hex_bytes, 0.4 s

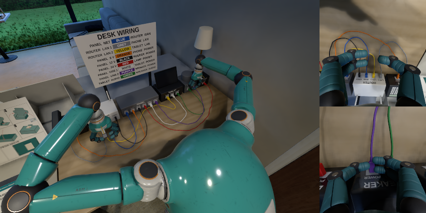R 263 719 880, -4 99 -10, -86 -8 -51, 6, tips 0 -15 130, 12 7 131, -12 9 131. L -256 590 360, 0 100 1, -88 0 -48, 20, tips 0 19 129, 12 -18 131, -12 -18 131. Base. Camera 754, -1 72 69, 100 1 0

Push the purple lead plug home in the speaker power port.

7F28007FA800800800F2B80072F87C8008A785E8008B485D800800800800800800D5E800800800800800800800800800800800800
